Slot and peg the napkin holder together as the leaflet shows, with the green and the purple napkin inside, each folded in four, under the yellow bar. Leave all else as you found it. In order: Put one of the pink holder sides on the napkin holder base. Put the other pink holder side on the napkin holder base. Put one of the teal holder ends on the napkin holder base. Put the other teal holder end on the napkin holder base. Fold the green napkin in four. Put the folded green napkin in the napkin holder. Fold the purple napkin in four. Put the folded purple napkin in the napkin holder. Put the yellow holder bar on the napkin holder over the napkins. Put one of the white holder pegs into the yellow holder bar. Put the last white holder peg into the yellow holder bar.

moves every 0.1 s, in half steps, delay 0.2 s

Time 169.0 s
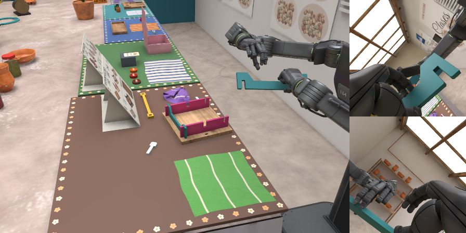C531 R574599497517571431515429431029t513518604i520559605m505560605r492533555l482533550e604616594 L593612486485571569499570428024t514480604i521443605m505443605r491464547l482465543e650622392

R514540466501502497500t500499501i500501501
R511532469
R511528474i500501500
R510524477
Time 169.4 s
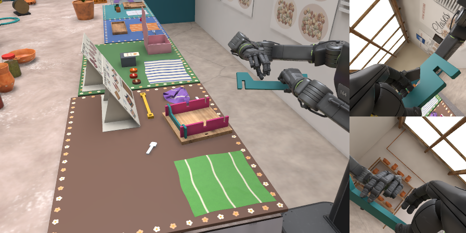C531 R576606492517570431513429431024t513522604i520558605m505559605r492533555l482533550e603621592 L593612486485571569499570428024t514480604i521443605m505443605r491464547l482465543e650621392

R507516483
hold
hold
hold
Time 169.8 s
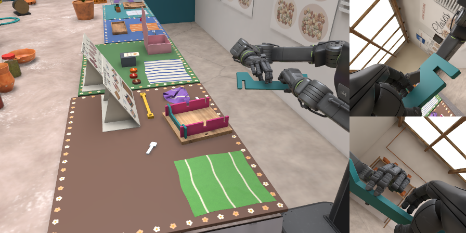C531 R577611487518570431512429431026t512520605i520559605m505559605r492533555l482533550e602623591 L594612486485571569499570428024t514480604i521443605m505443605r491464547l482465543e650621392

Rt500506500i500495500m500495500
hold
Rt500506500i500495500m500495500
Rt500506500i500495500m500495500
Rt500505500i500495500m500495500
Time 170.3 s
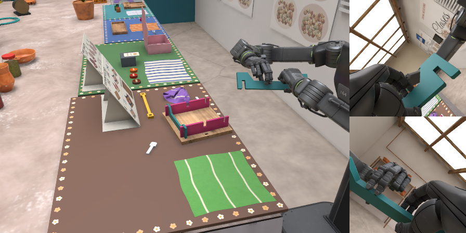C531 R577611487517570431512429431019t513524605i520555605m505555605r492533555l482533550e602623590 L594612486485571569499570428024t514480604i521443605m505443605r491464547l482465543e650621392

Rt500505500i500495500m500495500
Rt500506500i500494500m500495500
Rt500501500i500496500m500499500
Rt501507497i500497498m500497498
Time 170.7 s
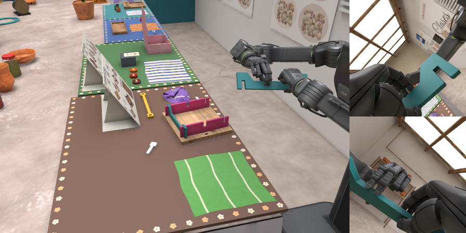C531 R577611487517570431512429431008t513529605i520550606m505550606r492533555l482533550e602623590 L593612486485571569499570428024t514480604i521443605m505443605r491464547l482465543e650621392

Rt501513495i499496498m499495497r500500498l500500498
Rt502517493i499494497m499493496
Rr500500497
Rt501515495i498493498l500500498
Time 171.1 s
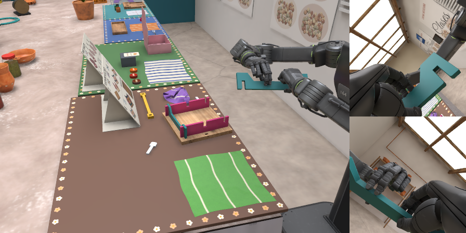C531 R577611487517570431512429431006t513530605i520549605m505549605r492533555l482533549e602623590 L593612486485571569499570428024t514480604i521443605m505443605r491464547l482465543e650621392

Ri498493497r500500498
Rr500500498l501500498
hold
Rm500493497r500500498l500501498
hold
Ri499493498r500500498l500500498 Lt500486496i499507498m499506498
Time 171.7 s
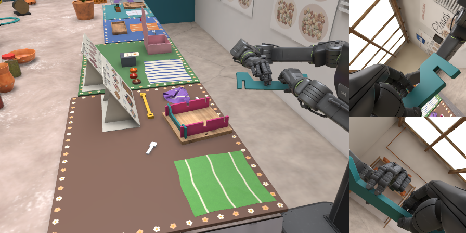C531 R577611487517570431512429431005t512531605i519549605m505549605r492533550l482534545e602623590 L593612486485571569499570428024t514480604i521443605m505443605r491464547l482465543e650622392

Lt499500500i500501500m500501500
Rr499501499l500501499 Lt500501500i500499500m500499500
Lt500501500i500498500m500498500
Lt501501500i500497500m500497500
Rr500501499l500501499 Lt501502500i500497500m500497500
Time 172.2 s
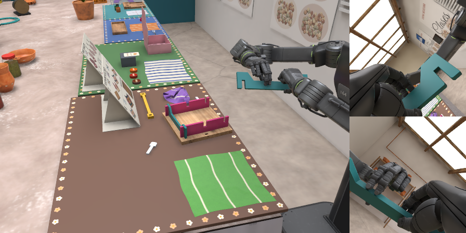C531 R577611487517570431512429431005t512531605i520549605m505549605r492534548l482535543e602623590 L593612486485571569499570428028t514482604i521441605m505441605r491464547l482465543e650621392

Lt500508500i500492500m500492500r500502502l500501503
Lt499507500i499493500r500503503
Lt499505500r500501505l501502505
Lt499501500r500500504l500500503
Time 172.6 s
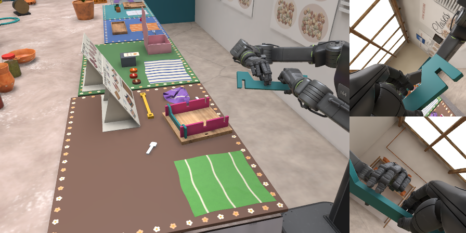C531 R577611487517570431512429431005t512531605i520549605m505549605r492535547l482535543e602623590 L593612486485571569499570428038t514487605i521436605m505436605r491465548l482465544e650621392

Rr500501500 Lr500500503l500500502
Ll500500501
Lr500500502l500500501
hold
L504498498r500500502l500500501
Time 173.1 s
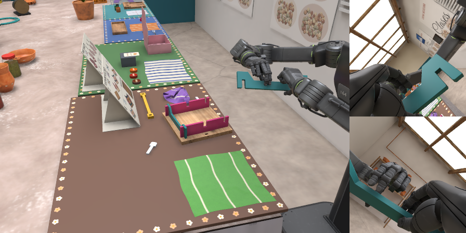C531 R577611487517570431512429431005t512531605i520549605m505549605r492536547l482536543e602623590 L593612486485571569499570428044t513489605i520433605m505432605r492466554l482466548e650621392

hold
L506488490
L509470473
L513466451496494497500
L515482429492486493500
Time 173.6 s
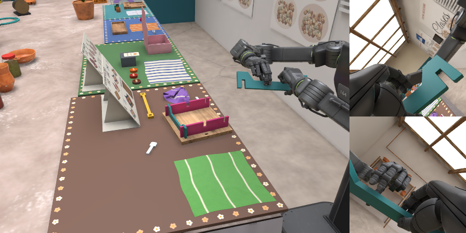C531 R577611487517570431512429431005t512531605i520549605m505549605r492536547l482536543e602623590 L594611484485571569499570428044t513489605i520433605m505432605r492466555l481466549e651621392

R502506512502504499500 L513514421485478488500
R495518534507512496500 L510544425481472485500
R486534564512522492500 L506564434477468482500e567480465
R476546589516530487500e546490575 L505572441477466482500
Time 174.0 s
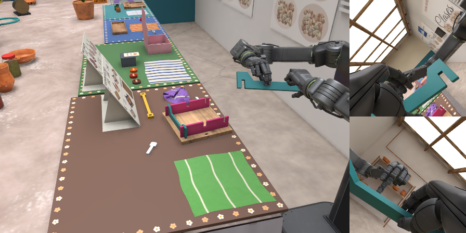C531 R576612489516571432510430429005t512531605i520549605m505549605r492536547l482536543e604623593 L596612471481576562512564424044t513489605i520433605m505432605r492466555l481466549e660618385

R473556604518534486500e556488581 L504574442476466483500
R471560610519536485500e561484579 L505574441476466483500
R472562611521536484500e566488574 L504576439476466483500
R470560611520538483500e563486564 L503576437477466482500
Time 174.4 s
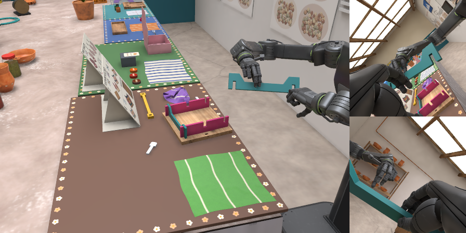C531 R571622506509577436490437423005t512531605i520549605m505549605r492536547l482536543e613622607 L596625460479586546534551421044t513489605i520433605m505432605r492466555l481466549e672614381

R470560611520538483500e561486556 L502576438477466482500
R470560611521538484500e557480549 L503576440477466482500
R470562611521536484500 L503574440477466482500
R471560610521536484500 L503574440476468483500
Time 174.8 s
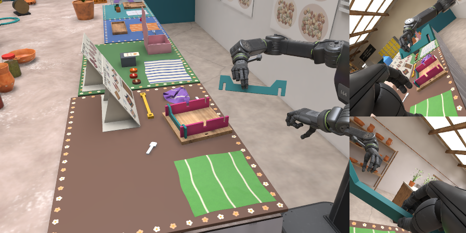C531 R566633525504583445466449421005t512531605i520549605m505549605r492536547l482536543e624619618 L596639449480593530555536424044t513489605i520433605m505432605r492466555l481466549e679613379

R471560610521538484500 L502566447478470484500
R470560611521538484500 L502554456482476487500
R470562611521538484500 L502536470486484491500
R470560611521538484500 L502520483
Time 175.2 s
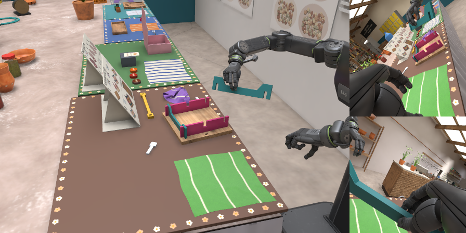C531 R561643542501588453447461425005t512531605i520549605m505549605r492536547l482536543e631617622 L596650440485597517569523431044t513489605i520433605m505432605r492466555l481466549e682614378

R469560609521538484500 L502506495497496499500
R469560609521538484500
R469562609521536484500
R469560609521536484500
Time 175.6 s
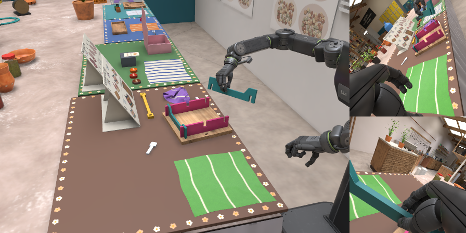C531 R555654562500593464428475435005t512531605i520549605m505549605r492536547l482536543e637616626 L596654437487598512574518435044t513489605i520433605m505432605r492466555l481466549e682614378

R470562608521538484500
R469564606522538486500t503515494i499492497
R472566593520534487500
R478568575515526490500
